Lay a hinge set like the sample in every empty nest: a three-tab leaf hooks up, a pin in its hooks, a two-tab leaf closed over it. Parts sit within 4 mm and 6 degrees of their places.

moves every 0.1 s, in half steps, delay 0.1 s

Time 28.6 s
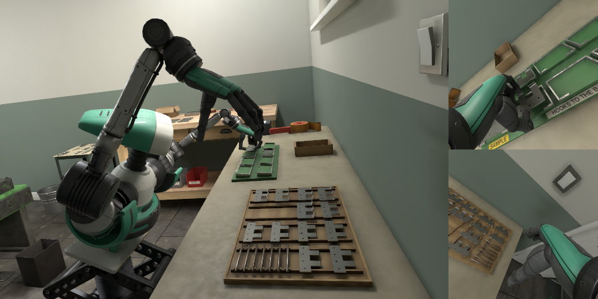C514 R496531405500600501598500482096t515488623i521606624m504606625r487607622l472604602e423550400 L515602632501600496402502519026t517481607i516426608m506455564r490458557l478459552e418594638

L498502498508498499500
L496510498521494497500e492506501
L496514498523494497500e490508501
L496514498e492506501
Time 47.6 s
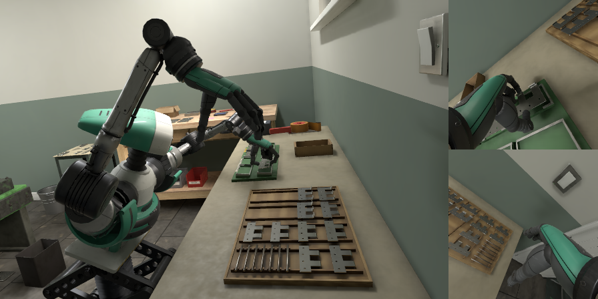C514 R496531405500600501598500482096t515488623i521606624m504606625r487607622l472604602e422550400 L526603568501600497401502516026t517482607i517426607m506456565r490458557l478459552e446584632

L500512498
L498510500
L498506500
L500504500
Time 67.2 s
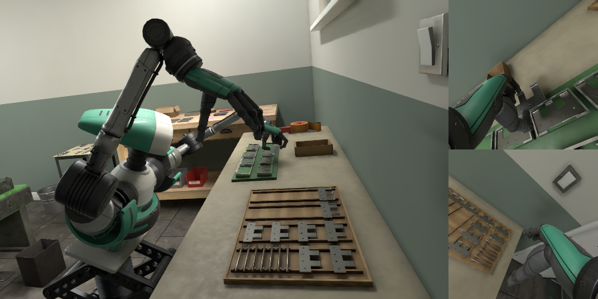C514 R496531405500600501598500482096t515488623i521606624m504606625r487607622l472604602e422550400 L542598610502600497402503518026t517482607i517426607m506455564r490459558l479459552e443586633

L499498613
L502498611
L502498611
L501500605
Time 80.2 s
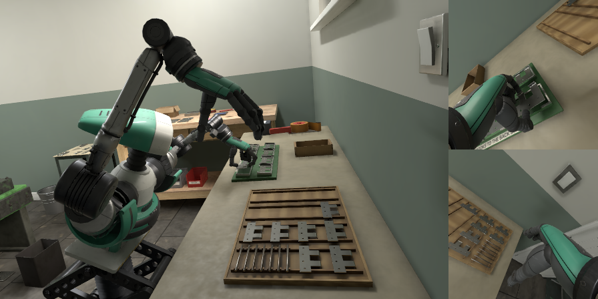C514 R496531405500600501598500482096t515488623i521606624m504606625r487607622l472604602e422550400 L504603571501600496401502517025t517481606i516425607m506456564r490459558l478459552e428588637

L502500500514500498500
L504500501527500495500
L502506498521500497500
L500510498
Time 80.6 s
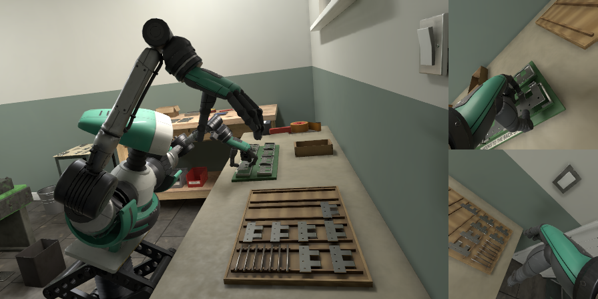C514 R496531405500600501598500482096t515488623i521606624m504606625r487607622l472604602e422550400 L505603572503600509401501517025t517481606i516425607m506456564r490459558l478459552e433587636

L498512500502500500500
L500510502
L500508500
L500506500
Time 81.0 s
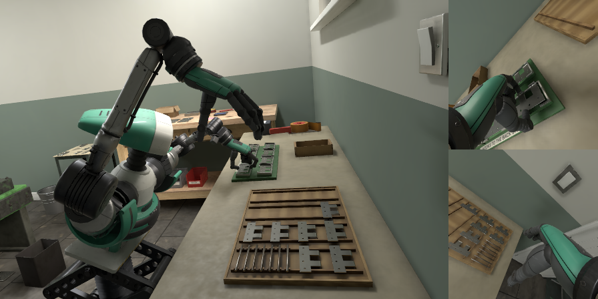C514 R496531405500600501598500482096t515488623i521606624m504606625r487607622l472604602e422550400 L505606572503599510401501517025t517481606i516425607m506456564r490459558l478459552e433587636

hold
L498502500
hold
hold
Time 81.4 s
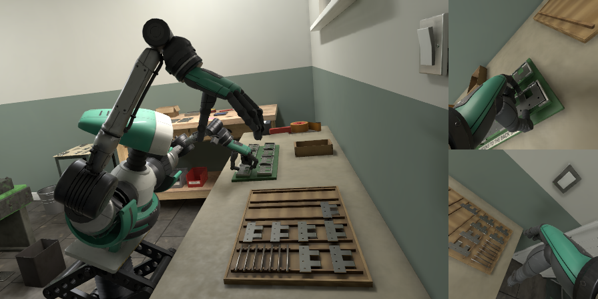C514 R496531405500600501598500482096t515488623i521606624m504606625r487607622l472604602e422550400 L505606572503600510401501517026t517481607i516425607m506456564r490459558l478459552e432587637

hold
Lt500498500i500502500
Lt500499500i500501500
Lt499501500i500499500
Lt499502500i500498500
Lt499503501i500497500
Lt500503502i499497501
Lt500503502i499497502m500501503r500500502l500500502
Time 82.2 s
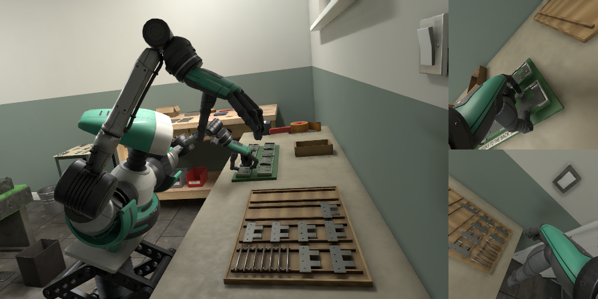C514 R496531405500600501598500482096t515488623i521606624m504606625r487607622l472604602e422550400 L505606572503599510401501517028t516483607i516423607m506456564r490459558l478459552e432587637

Lm500501505r500501504l500501504
L500496500
L500492500m500500503l501501503
L500484500m500500503r500500502l500500501
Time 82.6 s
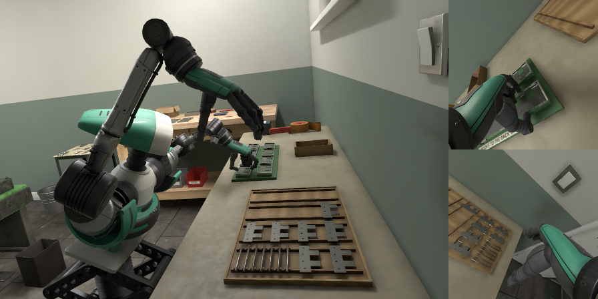C514 R496531405500600501598500482096t515488623i521606624m504606625r487607622l472604602e422550400 L505606572503599510401501517032t516486609i515420609m506457569r490460561l478460555e432587637

L500476500m500500503r500500502l501501502
L500478500m500500503r500500502l500501502
Lm500500503r500500502l501501502
Lr500500502l500500502
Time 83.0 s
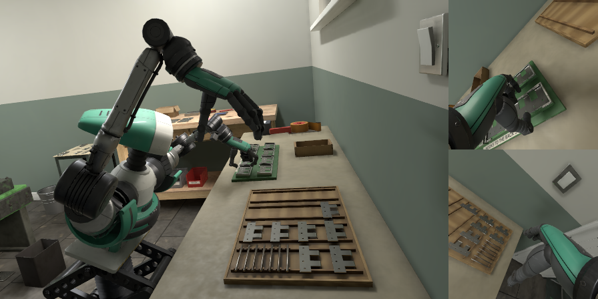C514 R496531405500600501598500482096t515488623i521606624m504606625r487607622l472604602e422550400 L505602572503600510401501517032t516486609i515420609m506457572r490460563l479461558e434586636

Lr500500502
hold
L500496500t501495497i501505498
L500488500t501489497i501511498
L500478498t501489498i501511499
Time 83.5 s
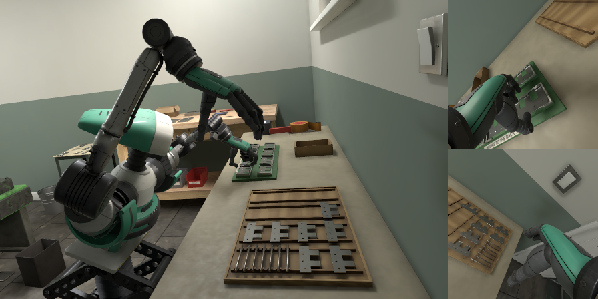C514 R496531405500600501598500482096t515488623i521606624m504606625r487607622l472604602e422550400 L505602572503600510401501517028t516483608i516423608m506457574r490460566l479461560e434586636

L499468494t501489500i501510500
L497462477t501493500i501510500
L493462457i501505500
L491468432498500498500t500497500i500505500e560472471
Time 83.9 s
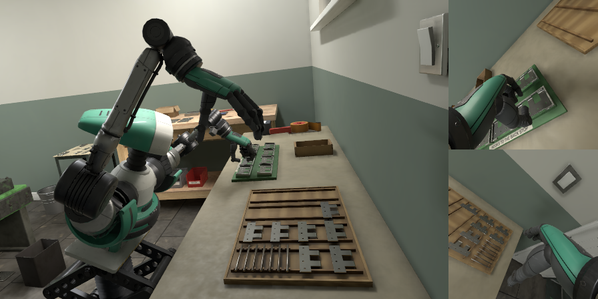C514 R496531405500600501598500482096t515488623i521606624m504606625r487607622l472604602e422550400 L505595568503600509401501517009t517471607i518437608m506457574r490460566l479461560e442584634

L487480412t499501500i500502499e569464463
L483490397498502498500t500502499i501505498m500500498r500500498l500500498e577458453
L482498393498502498500t500499500i500501500m500499500r499500500l501500500e580462444
L484498391497502496500t501496500r500500501e577462435
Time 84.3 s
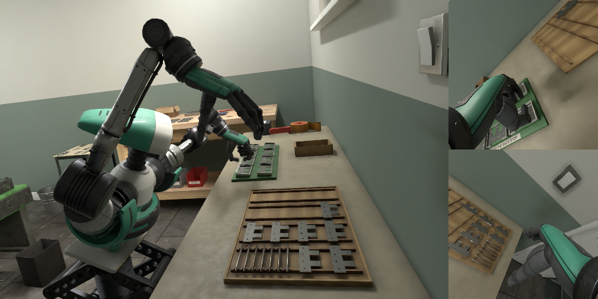C514 R496531405500600501598500481096t515488623i521606624m504606625r487607622l472604602e422550400 L502591549505600508402503518007t517471606i518440607m506457573r490460565l478461559e458575624

L484500393t500496500l500500501e576464425
L484498393496502498500t500499499i500502499r500499500e567460418
L482500393495502495500t500499500i500501500r499500500
L482500393t500499499i500502499
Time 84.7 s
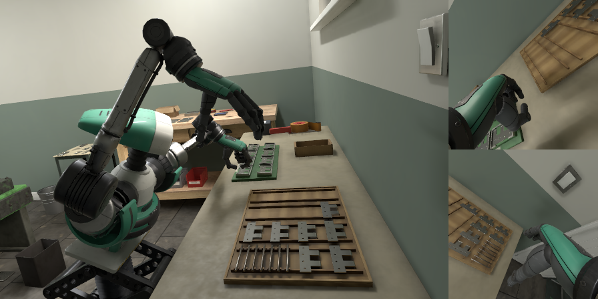C514 R496531405500600501598500482096t515488623i521606624m504606625r487607622l472604602e422550400 L499591526507600506402506519004t517467606i518440608m506456574r490459566l478461560e473567607

L484500393495502495500t500499500i500499500
L484500393495502495500i500499500e535468402
L484500393495502495500r501500500
L484500393497502496500
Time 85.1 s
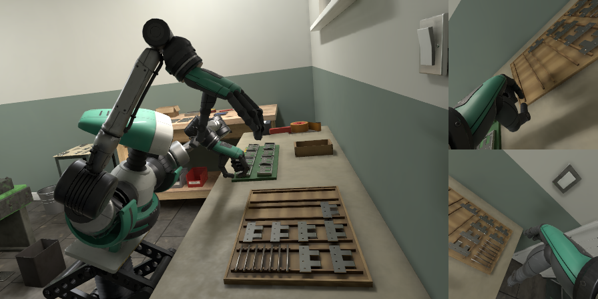C514 R496531405500600501598500482096t515488623i521606624m504606625r487607622l472604602e422550400 L496591502510599504402510519003t517466606i518440608m506456574r489460566l478461560e481561586

L484500393497502496500
L486500409495502495500
L491498448
Le498494488
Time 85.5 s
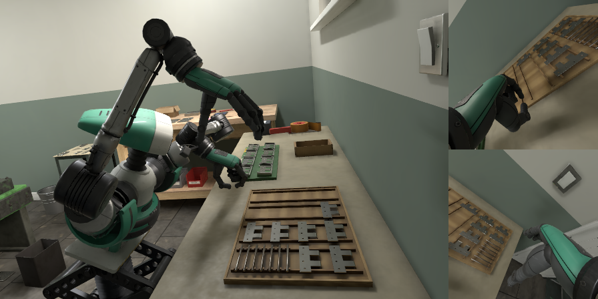C514 R496532405500600501598500482096t515488623i521606624m504606625r487607622l472604602e422550400 L493591482513599501403513520003t517466606i518440608m506456574r490460566l478461560e484559568

L500498502
hold
hold
hold
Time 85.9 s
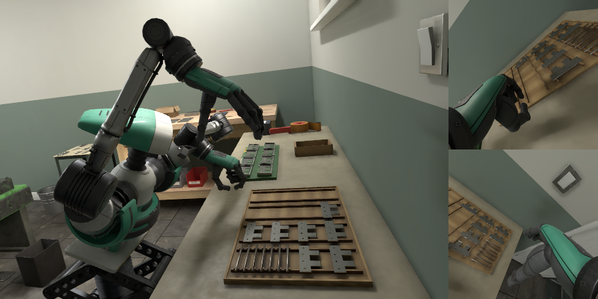C514 R496531405500600501598500482096t515488623i521606624m504606625r487607622l472604602e422550400 L493591481514599501403513520003t517466606i518440608m506456574r490460566l478461560e483558569

L501500494
L502500486
L505500474498500498500
L509502463
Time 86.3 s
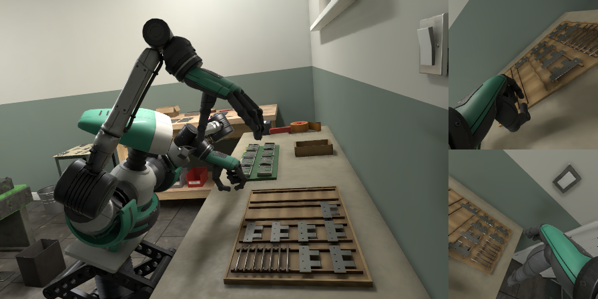C514 R496531405500600501598500482096t515488623i521606624m504606625r487607622l472604602e422550400 L493591480514599500403513520003t517466606i518440608m506456574r490460566l478461560e483558567

L509504449498500498500
L508508435499502496500
L501516415497502496500e489498428
L490522404e483500415
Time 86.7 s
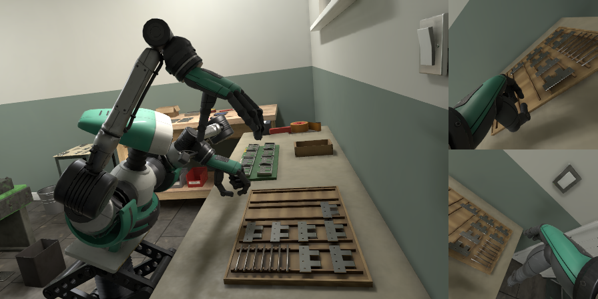C514 R496531405500600501598500482096t515488623i521606624m504606625r487607622l472604602e422550400 L496592469515599500403515520003t517466606i518440608m506456574r490460566l478461560e483558558

L479524411496500498500e478498421
L473526426497502496500e471486432
L471524444e472486448
L475520458
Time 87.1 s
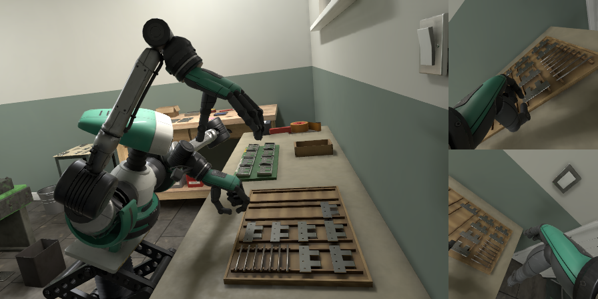C514 R496531405500600501598500482096t515488623i521606624m504606625r487607622l472604602e422550400 L492598449518598498404518521003t517466606i518440608m506456574r490460566l478461560e477556538

L483516474496500498500
L490510485
L495504493
L496500498
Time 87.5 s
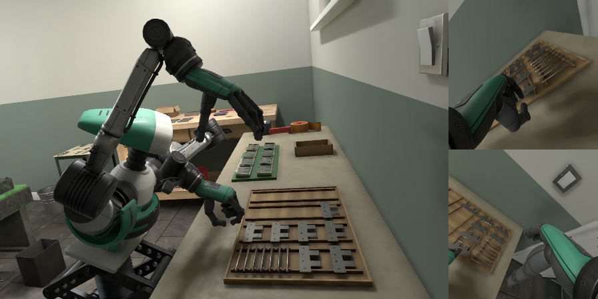C514 R496532405500600501598500481096t515488623i521606624m504606625r487607622l472604602e422550400 L489601444519598496404520521003t517466606i518440608m506456574r490460566l478461560e476557535

hold
hold
B500499500
B503491501
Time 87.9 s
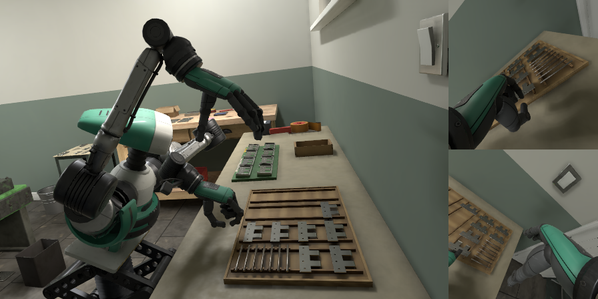C514 R496531405500600501598500482096t515488623i521606624m504606625r487607622l472604602e422550400 L489601443519598496404520521003t517466606i518440608m506456574r490460566l478461560e476557534

B507477503
B512462506
B515453507
B516450507
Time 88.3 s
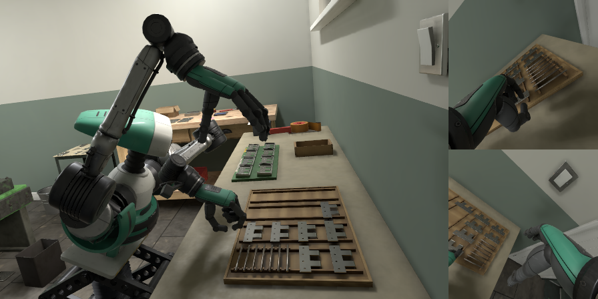C514 R499531392500600500599500483096t515488623i521606624m504606625r487607622l472604602e425550386 L491601431519598496404520520003t517466606i518440608m506456574r490460566l478461560e477557521

B515455507
B511466506
B506482503
hold
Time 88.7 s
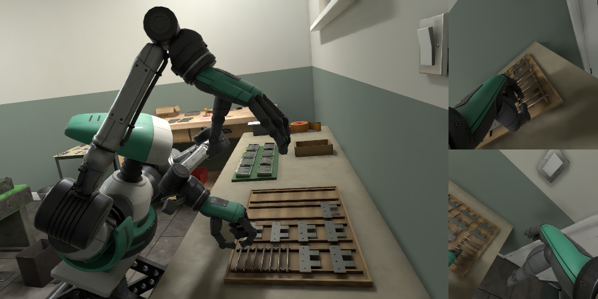C514 R504532377500600501599500485096t515488623i521606624m504606625r487607622l472604602e429550371 L495602416519598497404520518003t517466606i518440608m506456574r490460566l478461560e479557507

hold
hold
hold
hold
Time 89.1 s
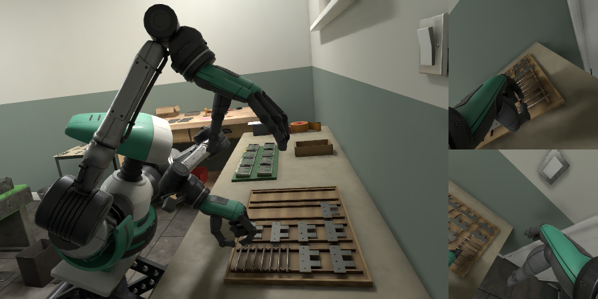C514 R503531379500600500599500485096t515488623i521606624m504606625r487607622l472604602e429550372 L495601418520598496404520518003t517466606i518440608m506456574r490460566l478461560e479557508

hold
hold
hold
hold
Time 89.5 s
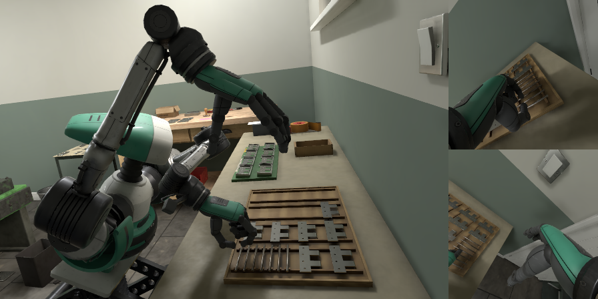C514 R503531379500600501599500484096t515488623i521606624m504606625r487607622l472604602e429550372 L495601417519598497404520518003t517466606i518440608m506456574r490460566l478461560e479557507

hold
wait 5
L498514500
L496528498
L496530498
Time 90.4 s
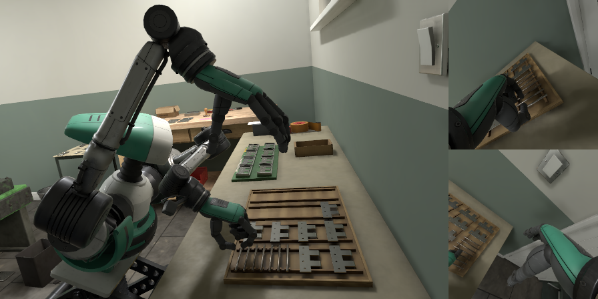C514 R503531379500600501599500484096t515488623i521606624m504606625r487607622l472604602e429550372 L494603417519598497404520518003t517466606i518440608m506456574r490460566l478461560e479558507

L498524500
L500516500
L500510500
hold
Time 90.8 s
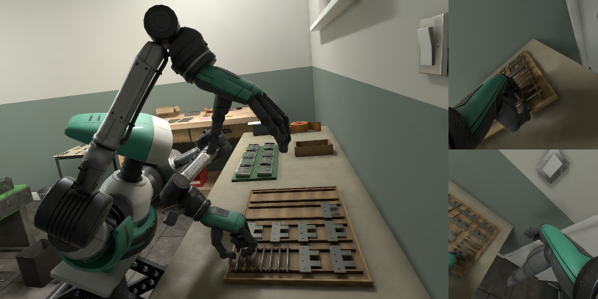C514 R503531379500600501599500484096t515488623i521606624m504606625r487607622l472604602e429550372 L494608417520598497404520518003t517466606i518440608m506456574r490460566l478461560e480560507

hold
hold
Lt500496500i500503500
Lt500495500i500504500
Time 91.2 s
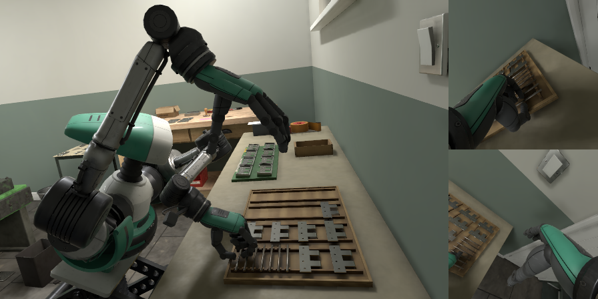C514 R503531379500600501599500484096t515488623i521606624m504606625r487607622l472604602e429550372 L494608417520598497404520518003t517466606i518440607m506456574r490460566l478461560e480560506

Li500504500
Li500504500
Li500504500
Lt500499500i500504500
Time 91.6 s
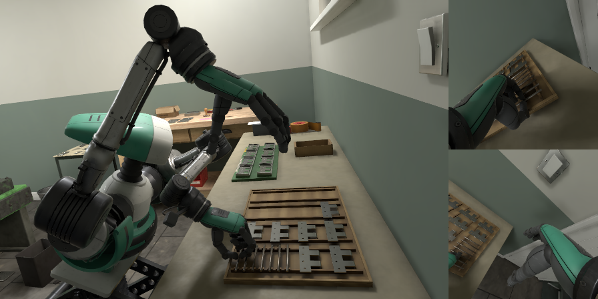C514 R503531379500600501599500484096t515488623i521606624m504606625r487607622l472604602e429550372 L494608417520598497404520518000t518461606i519445607m506456574r490460566l478461560e480560506

Lt500501500i500501500
Lt500499499i500502499m500501499r500500499l501500499
L498498502t501498498i501503498m500500497r500500497l501500497
L498492500t501496498i501504498
